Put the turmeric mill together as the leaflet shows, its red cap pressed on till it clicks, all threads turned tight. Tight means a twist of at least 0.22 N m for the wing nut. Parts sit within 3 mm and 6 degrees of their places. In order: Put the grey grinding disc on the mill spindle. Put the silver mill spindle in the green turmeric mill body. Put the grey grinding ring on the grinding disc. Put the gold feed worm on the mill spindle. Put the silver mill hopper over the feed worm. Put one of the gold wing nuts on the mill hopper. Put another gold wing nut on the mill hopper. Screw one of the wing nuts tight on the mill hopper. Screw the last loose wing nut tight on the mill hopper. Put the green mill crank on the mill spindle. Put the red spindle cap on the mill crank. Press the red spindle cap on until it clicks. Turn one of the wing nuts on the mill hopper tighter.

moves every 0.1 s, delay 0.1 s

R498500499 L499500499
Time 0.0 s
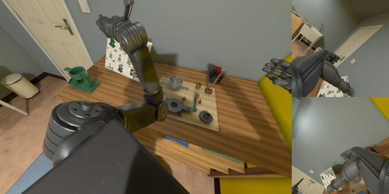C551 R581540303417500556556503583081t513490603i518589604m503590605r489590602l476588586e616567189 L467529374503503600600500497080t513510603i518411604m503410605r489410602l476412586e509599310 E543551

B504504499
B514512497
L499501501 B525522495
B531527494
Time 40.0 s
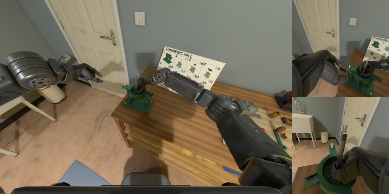C549 R487616364453585474451499587017t514518604i513559605m505538552r491536547l482535543e574581303 L451569337560577522535500406015t513480605i513441605m506463563r492466555l482467550e375553256 E500549

hold
R500500498t501517496i502484496
Rt500506499i500494499
R500499498t500499500i500501500
R501498498t500499500i500501500
R505492500t500498500i500502500
R509484502t500498500i500502500
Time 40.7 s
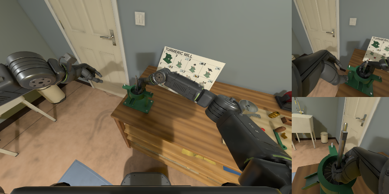C549 R487616365453585475451499587020t514517604i513561605m505538552r491536547l482535543e574581303 L451569337560577522535500406015t513480605i513441605m506463563r492466555l482467550e375553256 E500549

R516475504501501500500t500494500i500505500m500500502r500499501l500500501
R522469502500503500500t500496500m500499505r500498503l501498502
R532466494500508501500t499497500m500499507r500499505l500499503
R540467484500513502500m500499506l501498504e542485487
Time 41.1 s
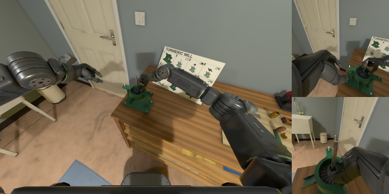C549 R492608366453585476453499588026t514512604i513565605m505537554r491535548l482534544e577578303 L451569337560577522535500406015t513480605i513441605m506463563r492466555l482467550e375553256 E500549

R546469476500517503500t499500500m500500505r500500502l500499505e551487478
R549470472499519504500i499501500r500500502
R549470471499520504500
R549470471499521504500m500500501r500500502
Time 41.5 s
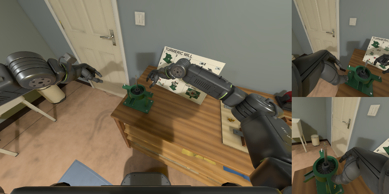C549 R507597360447583485470498595027t513512604i513566605m505536561r491534552l482532549e595573296 L451569337560577522535500406015t513480605i513441605m506463563r492466555l482467550e375553256 E500549

R549471471499521504500r500500502
R549471470499520504500
R549471470499520503500
R549471470499520503500r500500501
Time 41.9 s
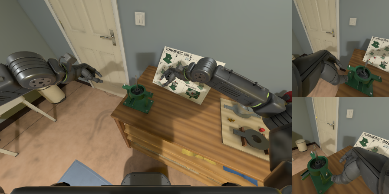C549 R524586351440580500496497600027t513512604i512567605m505536562r491534554l482532550e611569282 L451569337560577522535500406015t513480605i513441605m506463563r492466555l482467550e375553257 E500549

R549471471499520503500
R547471472499520503500
R542474475499518503500
R534479479499514503500
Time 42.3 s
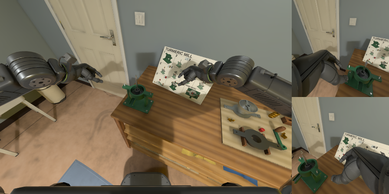C549 R542575342439578515521498598027t513512604i512567605m505536562r491534555l482532550e622562267 L451569337560577522535500406015t513480605i513441605m506463563r492466555l482467550e375553257 E500549

R521487486499509502500
R510494493 L500500499
hold
hold
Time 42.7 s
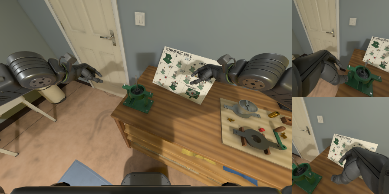C549 R551569337440577522534500594027t513512604i512567605m505536562r491534555l482532550e626557258 L451569337560577522535500406015t513480605i513441605m506463563r492466555l482467550e375554257 E500549

hold
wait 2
R499500499
hold
hold
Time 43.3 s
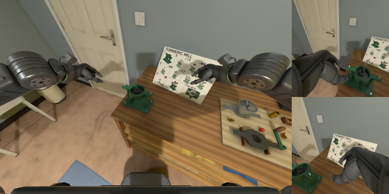C549 R551570337440577522534500594027t513512604i512567605m505536562r491534555l482532550e626557258 L451569337560577522535500406015t513480605i513441605m506463563r492466555l482467550e375553257 E500549

hold
R500500499 B500500499
B500498493
B499494482
B499490468
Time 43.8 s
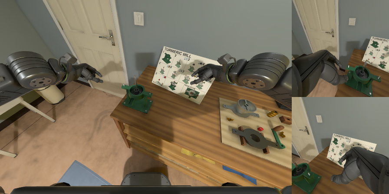C549 R551569337440577522534500594027t513512604i512567605m505536562r491534555l482532550e626557259 L451569337560577522535500406015t513480605i513441605m506463563r492466555l482467550e375553256 E500549

B498487456
B498483445
B497481437
B497479431
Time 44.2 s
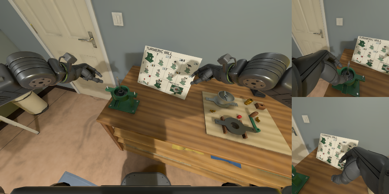C549 R551569337440577522534500594027t513512604i512567605m505536562r491534555l482532550e624557261 L451569337560577522535500406015t513480605i513441605m506463563r492466555l482467550e373553254 E500549

B496478427
B496477425
B496478426
R500500498 B497479429
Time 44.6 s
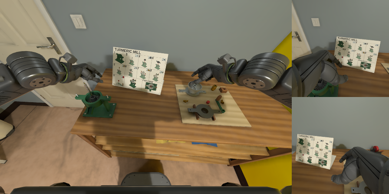C549 R551570337440577522534500594027t513512604i512567605m505536562r491534555l482532550e624557261 L451569337560577522535500406015t513480605i513441605m506463563r492466555l482467550e372553253 E500549

B497480435
B497483444
B498486454
B499490465
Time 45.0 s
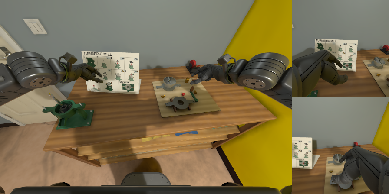C549 R551570337439577522534500594027t513512604i512567605m505536562r491534555l482532550e624557260 L451569337560577522535500406015t513480605i513441605m506463563r492466555l482467550e373553255 E500549

B499493478
B500497491
hold
hold
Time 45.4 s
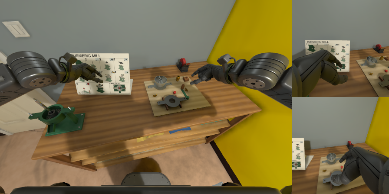C549 R551570337440577522534500594027t513512604i512567605m505536562r491534555l482532550e626557258 L451569337560577522535500406015t513480605i513441605m506463563r492466555l482467550e375553257 E500549

hold
hold
hold
hold
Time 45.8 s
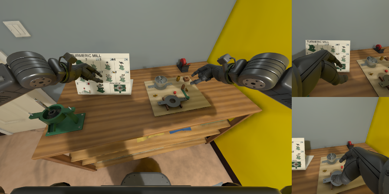C549 R551570337440577522534500594027t513512604i512567605m505536562r491534555l482532550e626557258 L451569337560577522535500406015t513480605i513441605m506463563r492466555l482467550e375553257 E500549

hold
R505512505500497499500t500498500i500502500 L511509501500501501500t500505500i500494500
R510525512500493498500 L523518504t500510500i500490500
R515538521500489497500 L536529508499502502500
R518546526500487497500 L543534511499502502500
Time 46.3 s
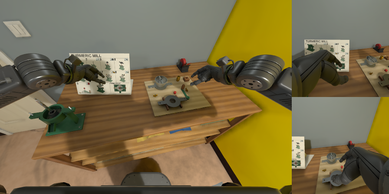C549 R552573339440577520531500595029t513511604i512568605m505536562r491534555l482532550e627558258 L454572338560577522534500406021t513484605i513437605m506463563r492466555l482467550e376555261 E500549

R520551527500486497500 L547538512499503502500
R521552527500486497500 L548539512500503502500
R521552527500486496500 L548540512500503503500e534523543
R521553528501486496500 L548540512500503503500e539523541
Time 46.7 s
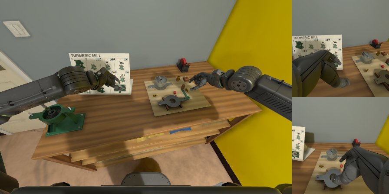C549 R559590348440580509514500599030t513510604i512569605m505536562r491534555l482532550e626563258 L470585342558579519531500405030t513490605i513432605m506463563r492466556l482467550e384562276 E500549

R521553529501486496500 L548540512500502503500e540523537
R520553529501486496500 L548540512500502502500
R519551528500486496500 L548540512500503502500
R518549526500487496500 L548540512499503502500
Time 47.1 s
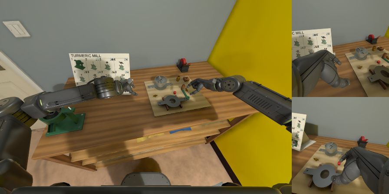C549 R566610359443582498496499600030t513510604i512569605m505536562r491534555l482532550e621570265 L487600347556581516528500404030t513490605i513432605m506463563r492466556l482467550e398570289 E500549

R515543522500489497500 L547540512499503503500
R512534517500491497500 L547539512500502503500e549520520
R507520510501494498500 L546538512500502503500e549518517
L545537511500502502500e550516514
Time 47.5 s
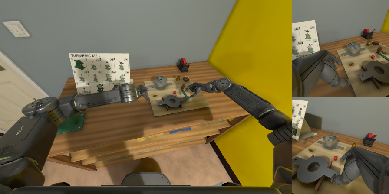C549 R572626367447584490481500598030t513510604i512569605m505536562r491534555l482532550e613579275 L504614352554583513524500403030t513490605i513432605m506463563r492466556l482467550e414579297 E500549

R500502500 L538532510500502502500
L530525508500502501500
L517515505
L507507502
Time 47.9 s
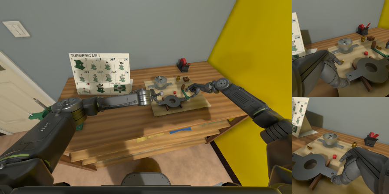C549 R573628368448585489479500598030t513510604i512569605m505536562r491534555l482532550e611581276 L519626356552585511521500402030t513490605i513432605m506463563r492466556l482467550e429584301 E500549

hold
L499500499
R499499498
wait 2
L498500499
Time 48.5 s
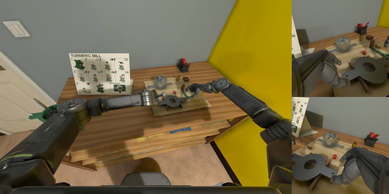C549 R573628368448585489479499598030t513510604i512569605m505536562r491534555l482532550e611581276 L521628357552585511521500402030t513490605i513432605m506463563r492466556l482467550e432585301 E500549

L497500500
hold
hold
hold
